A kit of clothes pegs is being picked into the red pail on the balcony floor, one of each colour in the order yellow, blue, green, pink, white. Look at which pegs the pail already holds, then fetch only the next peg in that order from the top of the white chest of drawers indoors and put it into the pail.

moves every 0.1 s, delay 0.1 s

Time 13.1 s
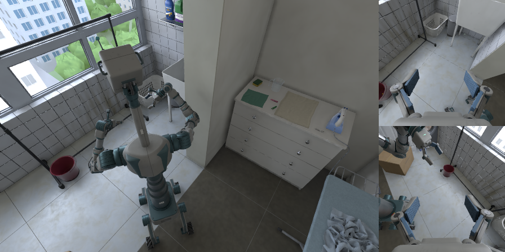C548 R418754542419557484467480592096e510778518 L355782520510560579599500487096e331812432

B450473458
B454475460
B459478464
B464481469
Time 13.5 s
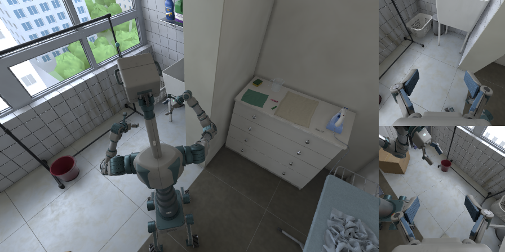C548 R453754525418557495480480596096e541778489 L388782512521560577597500474096e352812428

B469483473
B475486477
B481489483
B486492488
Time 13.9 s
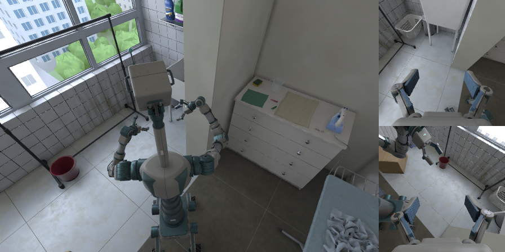C548 R474754512418557502488480597096e558778469 L408781504527560575594500466096e365812424

B492495493
B497497496
B500492495
B501482489
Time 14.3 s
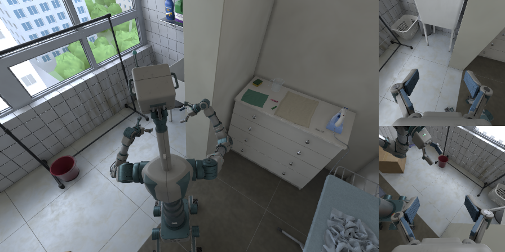C548 R480754508418557504491480597096e563778462 L414782502529560574593500463096e369812423

B502471482
B502461475
B501452470
B501446465
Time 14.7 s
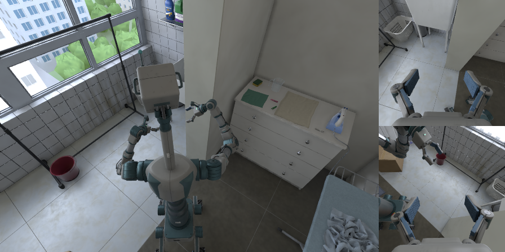C548 R497754509419558509496480598096e580778458 L430782506534560572591499458096e384812430

B501442461
B501438458
B500435456
B500435456
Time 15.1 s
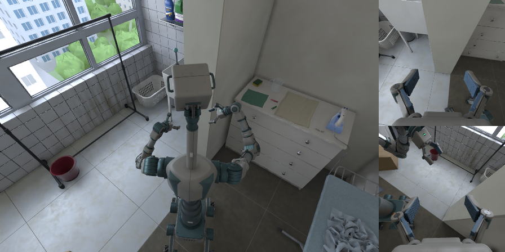C548 R540754505420557518508480598096e615778445 L474782511542560568585500448096e417812441

B501436457
B501438459
B500443462
B501449467
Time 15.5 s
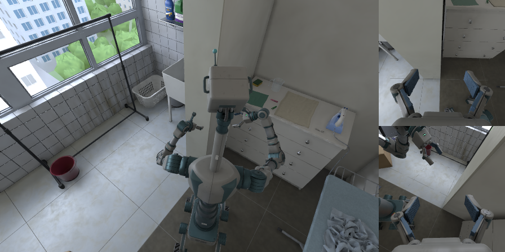C548 R585754496423557529521480596096e650778427 L520782510550560562578500437096e453812448

B501457471
B501466477
B501476484
B500486491
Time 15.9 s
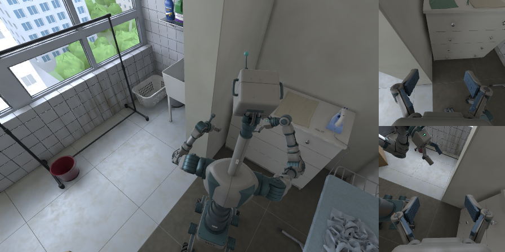C548 R615754486426557535529480593096e673778412 L552782506555561557572501430096e478812450

B501495496
B507497495
B516492490
B525486485
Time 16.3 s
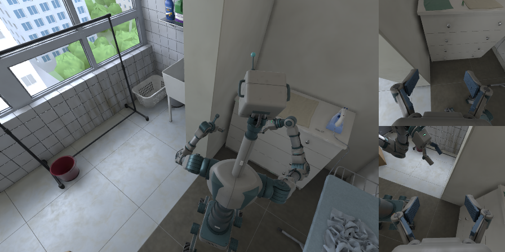C548 R620754484427557537531479593096e677778410 L557781505557560556570500429096e484812451

B533481480
B540477474
B547474470
B552472467
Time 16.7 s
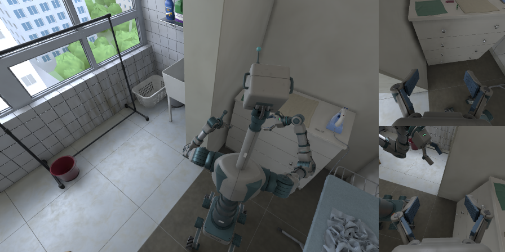C548 R639754491429557542537480591096e693778411 L577782516561560552565500424096e503812466

B555470464
B557468462
B557468462
B557468463
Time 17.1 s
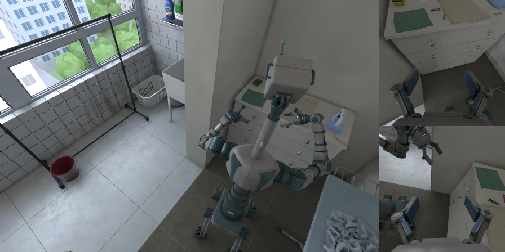C548 R674754499434557549547480586096e718778413 L615782530566560545557500418096e535812489

B555470464
B551472466
B546475470
B540478474
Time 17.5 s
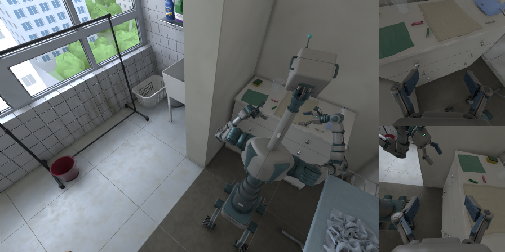C548 R709754503440557556556480580096e743778413 L655782540570561538547500412096e569812509

B533482478
B524487484
B515492490
B507496495
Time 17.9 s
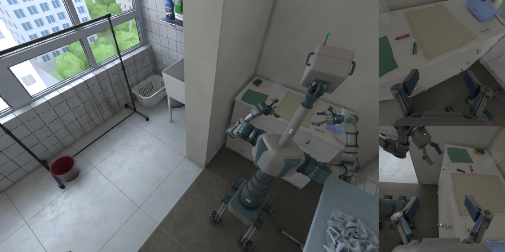C548 R732755502444557560561480576096e758778412 L680782544572561533541500409096e592812518

hold
hold
hold
hold
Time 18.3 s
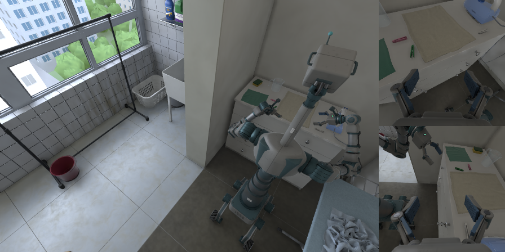C548 R733754502445557560562480576096e760778412 L681782544573560532541500409096e594812519

hold
hold
hold
hold
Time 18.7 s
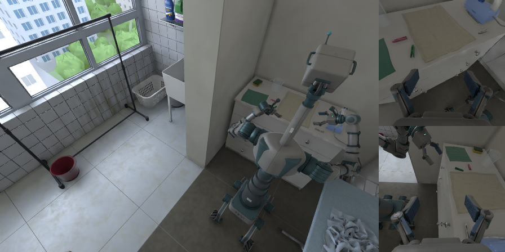C548 R733754502445557560562480576096e760778411 L682782544573560532540500409096e594812519

L504498513500499500494
L509498527500497501484
L512499537499495501500
L514500544499495501487
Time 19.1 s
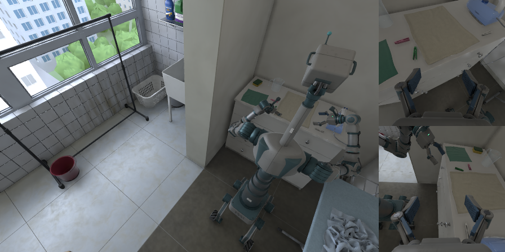C548 R733754502445557560562480576096e760778411 L684782550572561534542500409082e596810521

L515502547500495501500e516489510
L514506546500494501487e516491508
L514513543500494501500e514493505
L513518541500494501491e512495503
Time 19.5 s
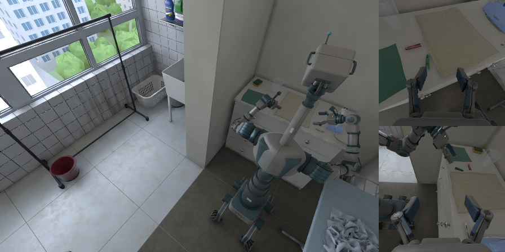C548 R733754503445557560562480576096e760778411 L690784571568563538549500413061e602805526

L510519535500495500500e511497502
L508516526500496500500
L504508514
hold
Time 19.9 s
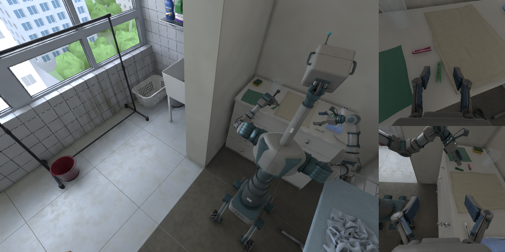C548 R733754503445557560562480576096e760778411 L696793586564565542555499417052e607803527

hold
hold
L501505501500499500494
L504512503500499500483
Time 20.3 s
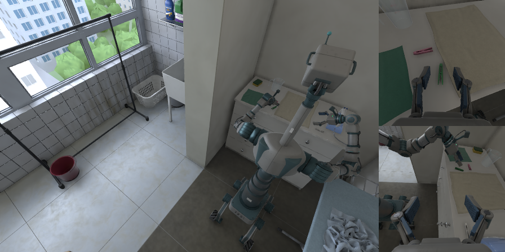C548 R733754502445557560562480576096e760778411 L696793587564564543556500417052e607803527

L506518504
L506520505501500500487
L505518504
L504514502
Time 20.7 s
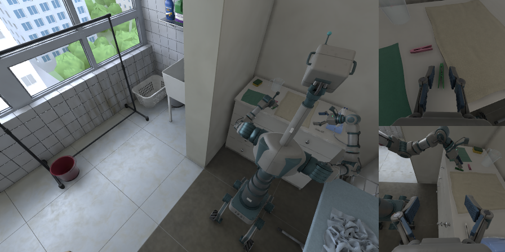C548 R733754502445557560562480576096e760778411 L698801590563564543556500417029e607805526

L502509501
L500504500
L499501499
hold
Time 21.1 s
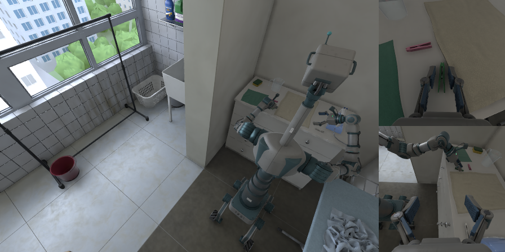C548 R733754502445557560562480576096e760778411 L700806590563564543556500417028e607806524

hold
L499498499500499500471
hold
L499498499500500500500
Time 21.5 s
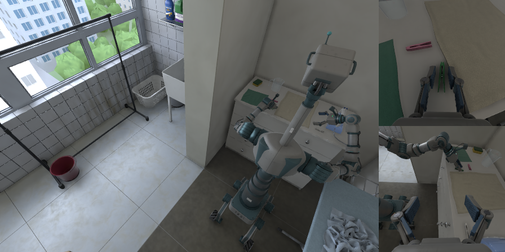C548 R733754502445557560562480576096e760778411 L699807590563564544557500418025e607807524

hold
hold
hold
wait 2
L498489498
